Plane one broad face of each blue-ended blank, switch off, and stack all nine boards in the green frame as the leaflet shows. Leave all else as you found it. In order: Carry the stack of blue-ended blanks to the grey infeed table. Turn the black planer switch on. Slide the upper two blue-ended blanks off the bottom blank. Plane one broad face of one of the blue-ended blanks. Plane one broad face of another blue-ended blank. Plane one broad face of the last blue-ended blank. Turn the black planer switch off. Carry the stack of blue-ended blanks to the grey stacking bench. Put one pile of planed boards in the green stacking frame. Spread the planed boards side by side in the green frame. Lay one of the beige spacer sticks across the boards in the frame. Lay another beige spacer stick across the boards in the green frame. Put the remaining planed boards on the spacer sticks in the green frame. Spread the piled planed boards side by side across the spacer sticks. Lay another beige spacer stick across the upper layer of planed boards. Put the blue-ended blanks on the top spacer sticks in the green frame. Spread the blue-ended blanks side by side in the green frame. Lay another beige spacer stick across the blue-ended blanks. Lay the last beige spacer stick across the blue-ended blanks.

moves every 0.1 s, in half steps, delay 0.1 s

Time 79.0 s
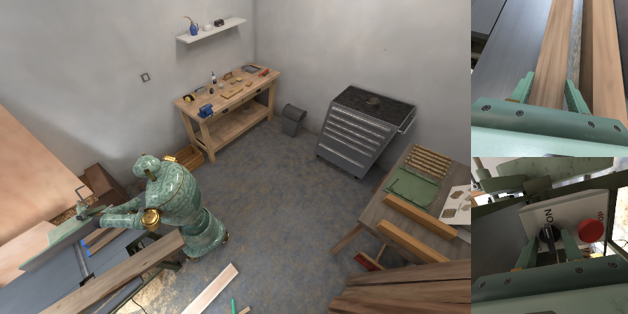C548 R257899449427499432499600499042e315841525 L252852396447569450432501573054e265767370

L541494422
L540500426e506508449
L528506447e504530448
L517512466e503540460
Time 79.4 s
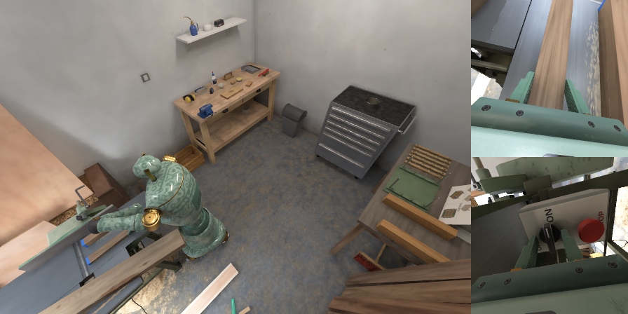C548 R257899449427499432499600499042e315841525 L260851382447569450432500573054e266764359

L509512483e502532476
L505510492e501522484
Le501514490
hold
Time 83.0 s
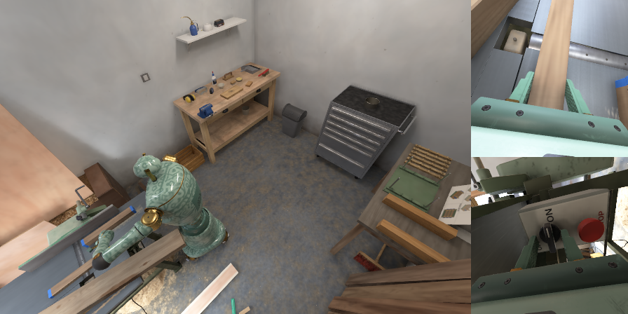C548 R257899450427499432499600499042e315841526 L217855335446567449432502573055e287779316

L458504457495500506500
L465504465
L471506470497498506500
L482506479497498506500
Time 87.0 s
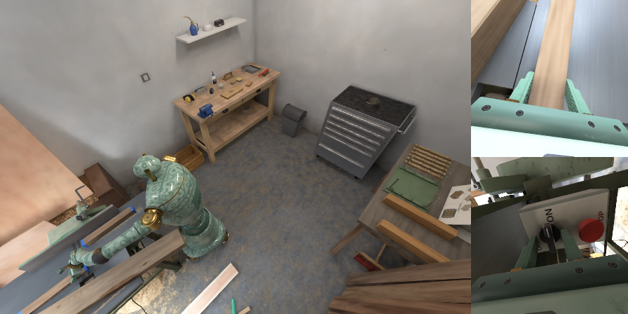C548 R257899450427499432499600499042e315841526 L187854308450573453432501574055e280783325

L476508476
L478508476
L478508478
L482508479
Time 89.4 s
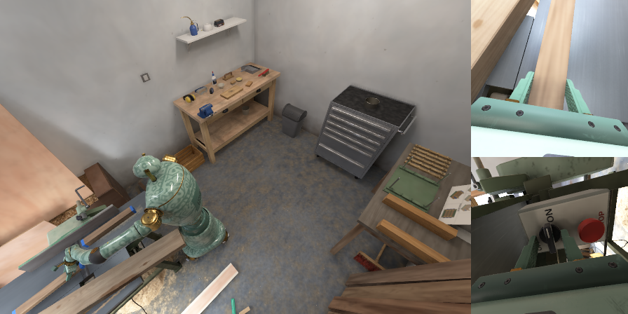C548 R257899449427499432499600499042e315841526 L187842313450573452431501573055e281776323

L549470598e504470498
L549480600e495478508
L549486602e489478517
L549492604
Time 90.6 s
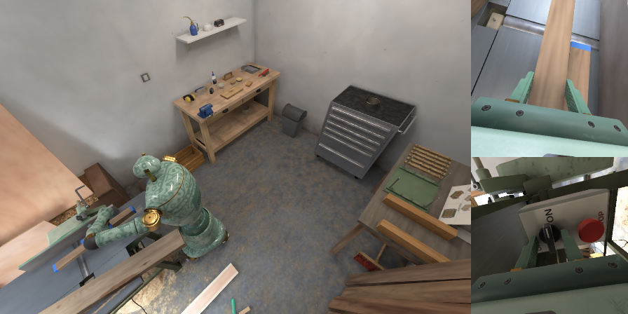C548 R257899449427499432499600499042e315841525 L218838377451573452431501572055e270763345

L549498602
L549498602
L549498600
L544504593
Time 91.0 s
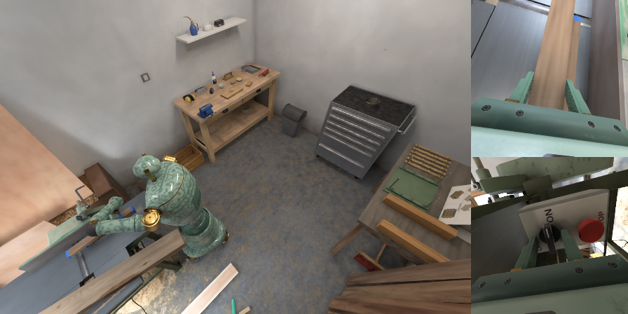C548 R257899449427499432499600499042e315841526 L227838395451573452431501572055e267761359

L539510579498502500500
L527514554
L517514533
L510512517
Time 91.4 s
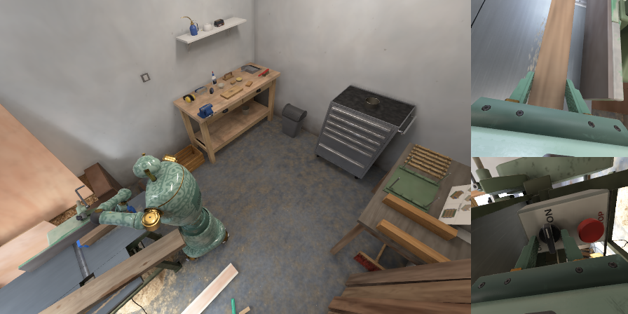C548 R257899449427499432499600499042e315841526 L235840411451573452431501573055e266761375

L507510511
hold
L502502500502502498500
hold
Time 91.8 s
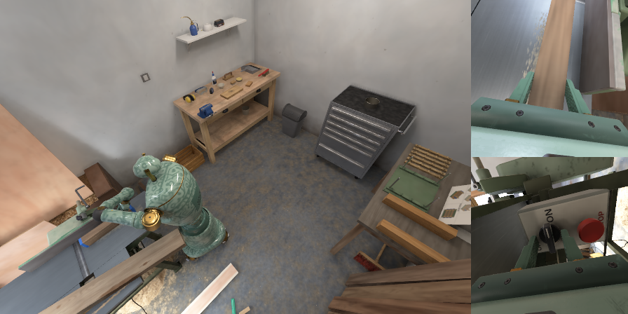C548 R257899449427499432499600499042e315841526 L236842414449571451431501573055e266763379

hold
hold
hold
hold
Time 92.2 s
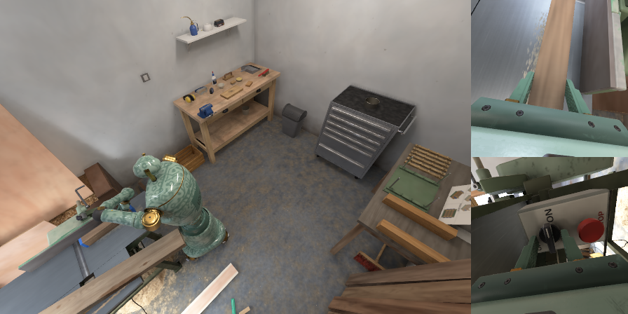C548 R257899449427499432499600499042e315841526 L236842414449571452432501573055e266763379

hold
hold
hold
hold
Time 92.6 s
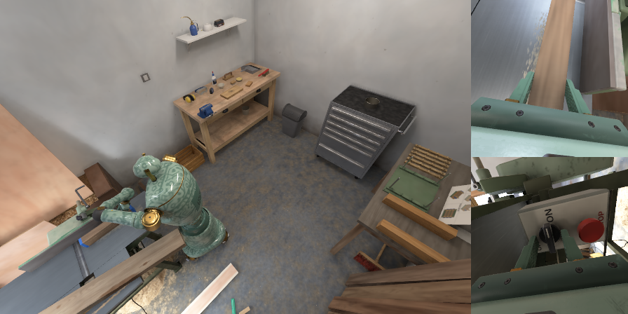C548 R257899449427499432499600499042e315841526 L236842414449571452432501573055e266763379

R500500500500500500460 L500500500502500498520
R500500500500500500460
R500498500500500500460
hold
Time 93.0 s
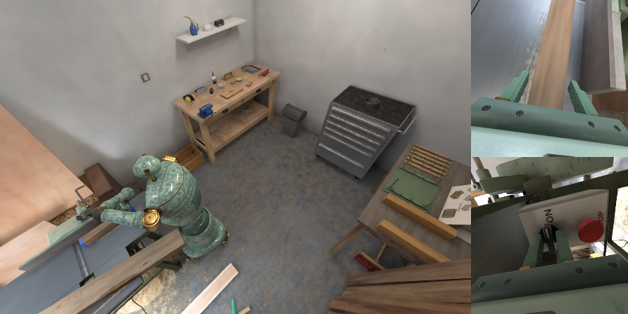C548 R257900449427499432499600499011e315841525 L236842414450572452431501573075e266763379

R500498500504500504500 L500500498
R500498500517500517500 L493506493504502496500
R500498500535500531500 L480514482509500489500
R500498500557500553500 L465526467517500483500
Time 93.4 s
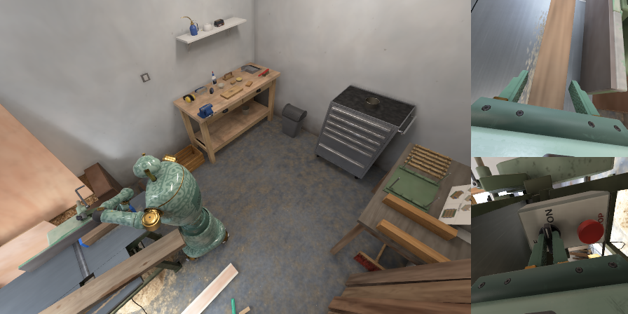C548 R257899449427499432495600504012e315841526 L235843413450573453432501573075e266763377

R500498500574500570500 L456534458522500478500
R500500500581500575500 L452538452526500474500
R500500500581500575500 L452536454524500474500
R500500500581500575500 L456530460522500478500
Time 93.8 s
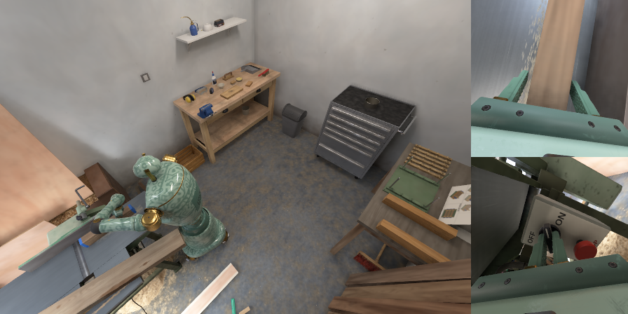C548 R257899449427499432450569553012e316841526 L226851404466587466432502573075e266774357

R500500500576500570500 L465524469519500482500
R500502500561500557500 L476516476513500489500
R500502502544500542500 L485510483507502493500
R500502502524500522500 L491506493506502495500
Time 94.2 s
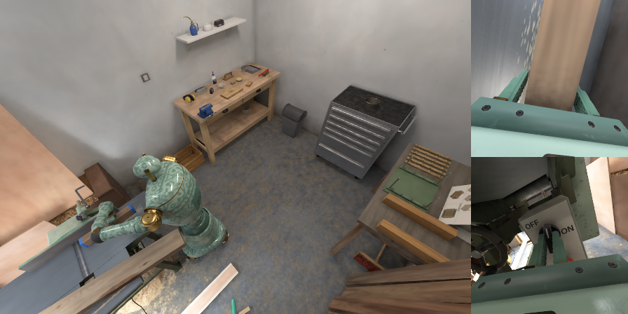C548 R257899449427499432432509573012e316841526 L219855398476594476432501573075e267779351

R498502502509500507530 L496504496
hold
L500500500
hold
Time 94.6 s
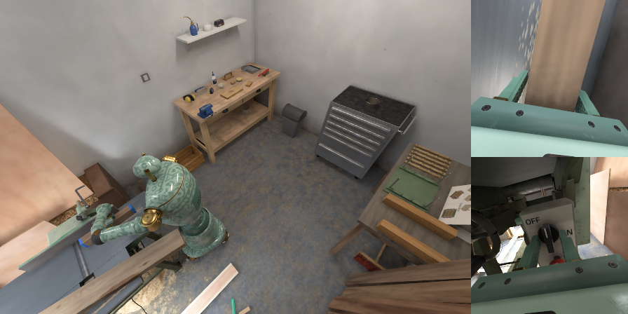C548 R257899450427499432432500573042e316841526 L218856397478595478432501574075e267780350

hold
hold
hold
hold
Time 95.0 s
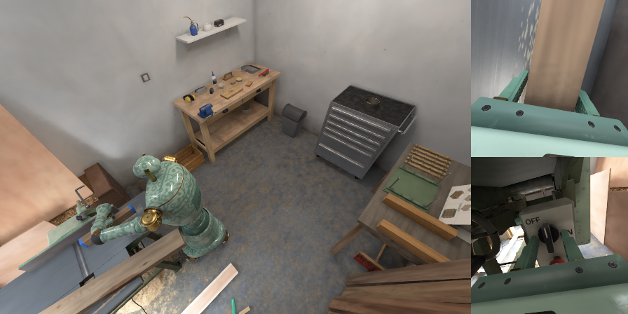C548 R257899450427499432432500573042e316841526 L218856397477595478432501574075e267780350

hold
hold
hold
hold
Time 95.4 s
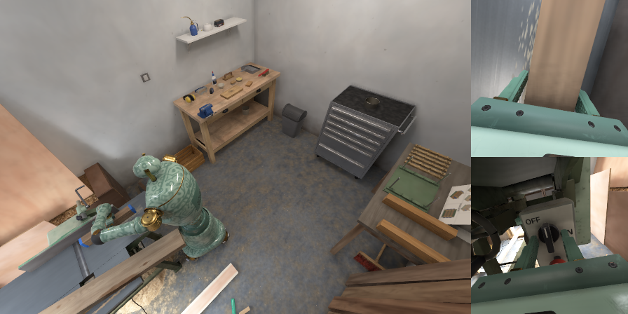C548 R257899449427499432432500573042e316841526 L218856397477595478432501574075e267780350

hold
hold
hold
hold
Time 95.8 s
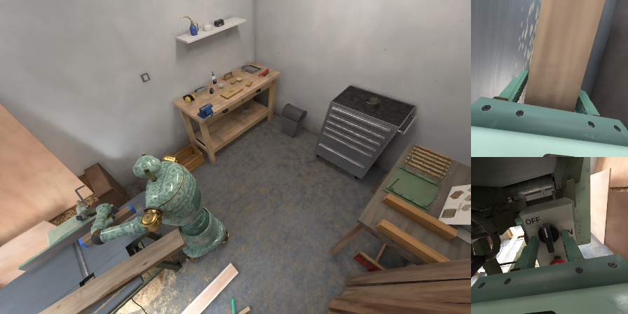C548 R257899449427499432432500573042e316841526 L218856397477595478432501574075e267780350

R517498513 L500496498
R535498529 L500496496500498500500
R557500551
R572498566 L502498500500500500460
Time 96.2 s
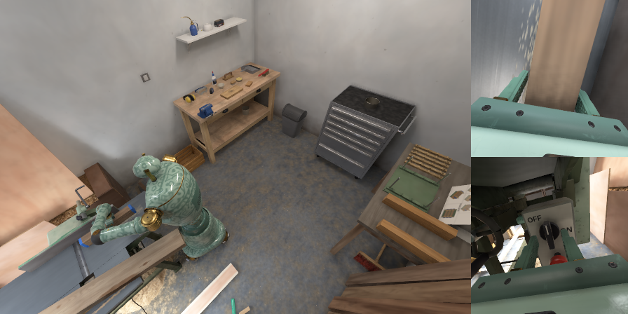C548 R260899452427500432432500573042e318841529 L218856397478595478432501573075e267779350

R571492574498500500500 L500498500500500500460
R553478576498502500500 L500498500500500500460
R518452573500508498500e516450565 L500498500500500500490
R486430571502512496500 L500498500500500500490
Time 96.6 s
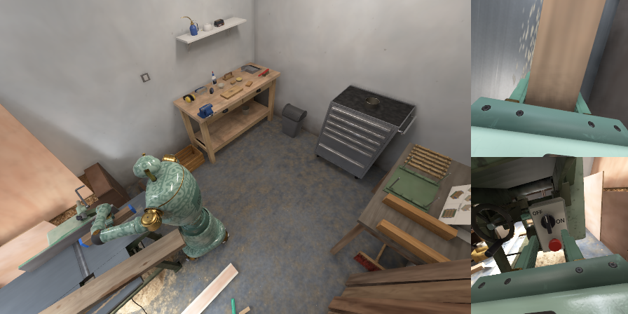C548 R274897469426500433433500574042e327833544 L218856396478595478432501573055e268779350

R466418567502514498500 L500498500500500500490
R461414566502512498500 L502496500
R460412566502512498500 L506482499
R458412566500514498500 L512462501
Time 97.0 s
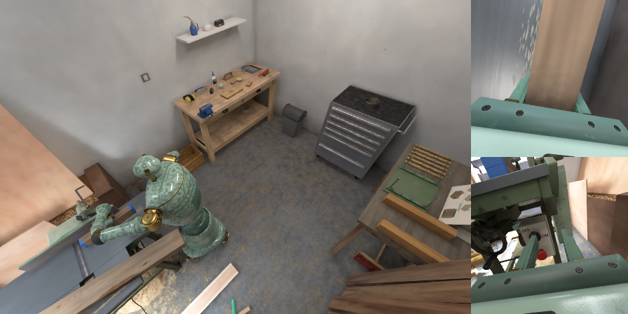C548 R268880483420503440440501580042e328817557 L218856396478595478432501573055e268779349

R460410566500520498500 L522428504
R460410566502524496500 L535398509
R459410564501524494500 L553396513500508500500
R459410564502524496500 L568410520500518500500
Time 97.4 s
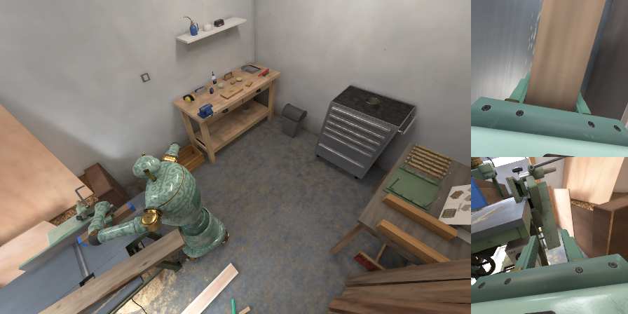C548 R260864495414506450450502586042e331806564 L222845397478595478431501573055e268772347

R461410564502522496500 L582430525498522500500
R459410564502522496500 L589438530500524500500
R459408564502522496500 L593442530500524500500
R461410562504522498500 L587446529500522500500
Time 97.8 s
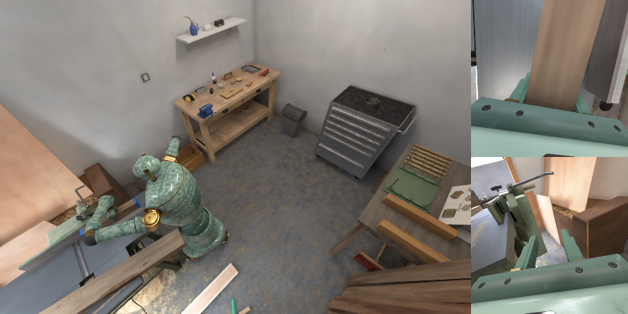C548 R251845508407510464464502593042e337790569 L238831402475595481442501582055e271761343

R461410564504522498500 L568456522500518500500
R459410564502522496500 L550468516500512498500
R459410564502522496500 L525480508500506500500
R463414559502522496500
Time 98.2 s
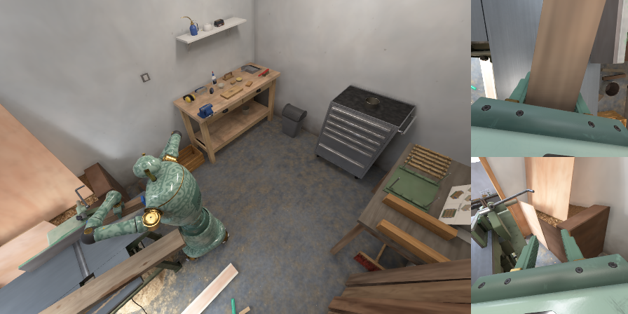C548 R241825523403514481481502598042e343775570 L253823407474595485453501588055e273753344

R472430549502518496500
R481450536500512498500
R492474519500506500500
hold
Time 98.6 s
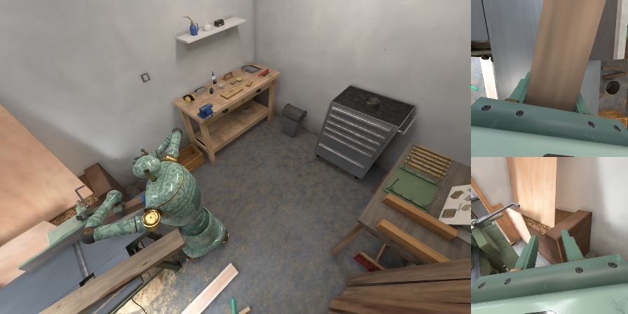C548 R236812532402517492492501600042e346771570 L253823407473595485454501589055e273753344

hold
L504492500
hold
hold
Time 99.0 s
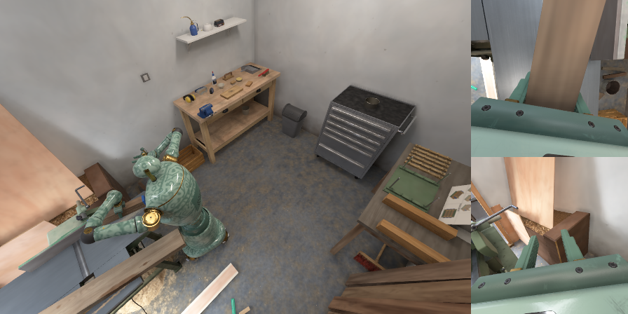C548 R235812532402517492492501600042e346771570 L253823407473595485454501589055e273753344

hold
hold
hold
hold
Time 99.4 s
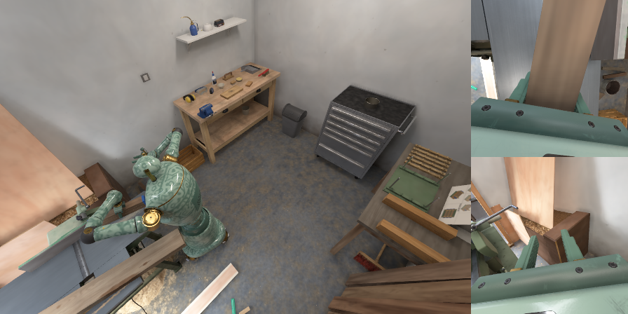C548 R236812532402517492492501600042e346771570 L253823407473595485454501589055e273753344

hold
hold
hold
hold
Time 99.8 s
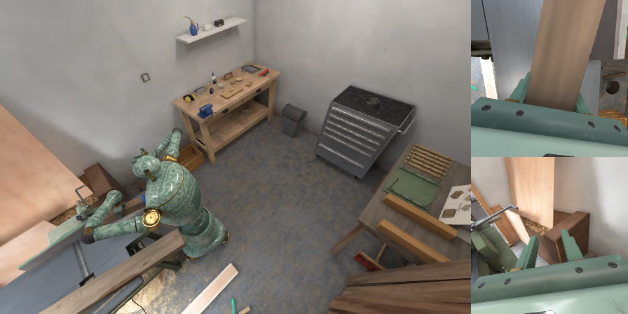C548 R236812532402517492492501600042e346771570 L253823407473595485454501589055e273753344

hold
hold
hold
hold
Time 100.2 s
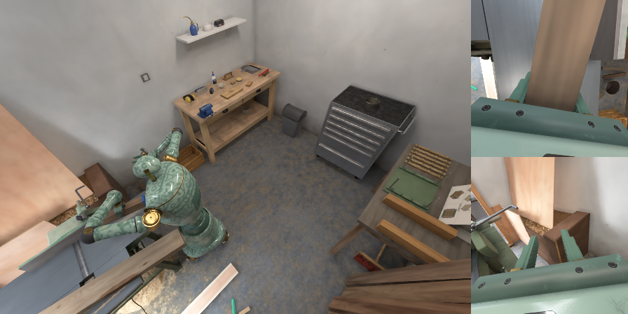C548 R235812532402517492492501600042e346771570 L253823407473595485454501589055e273753344

hold
hold
hold
hold
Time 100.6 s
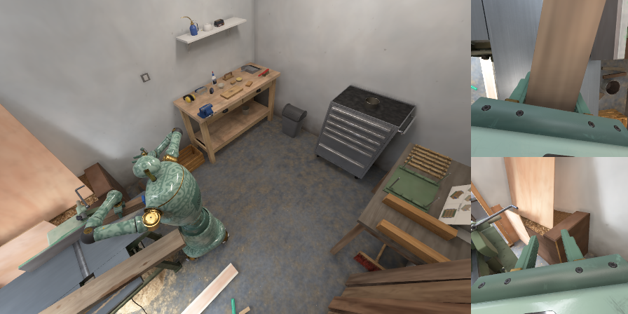C548 R235812532402517492492501600042e346771570 L253823407473595485454501589055e273753344

hold
hold
hold
hold
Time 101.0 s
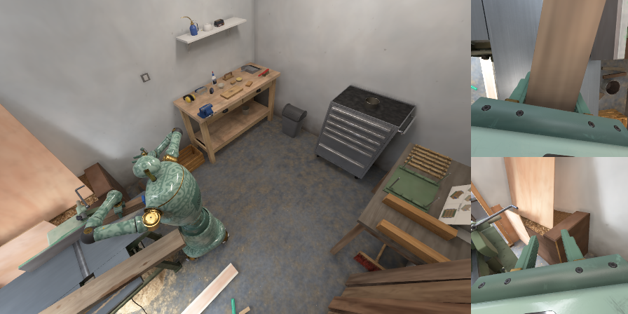C548 R236812532402517492492501600042e346771570 L253823407473595485454501589055e273753344

hold
hold
hold
hold
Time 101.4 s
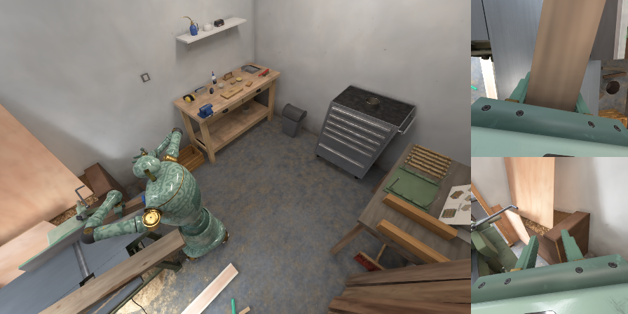C548 R235812532402517492492501600042e346771570 L253823407473595485454501589055e273753344

hold
hold
hold
hold
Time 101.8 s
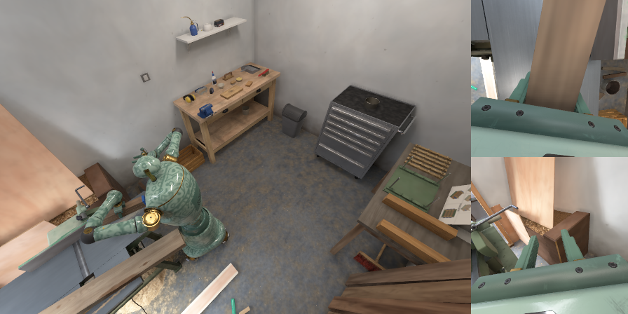C548 R235812532402517492492501600042e346771570 L253823407473595485454501589055e273753344

B499500501
B496497505
B490494512
B483489520
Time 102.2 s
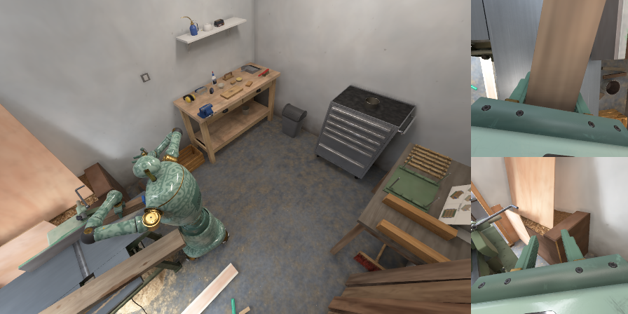C548 R235812532402517492492501600042e346771570 L253823406473595485453501589055e274753344

R504496502 B477485528
B471481536
B466478542
B462474547
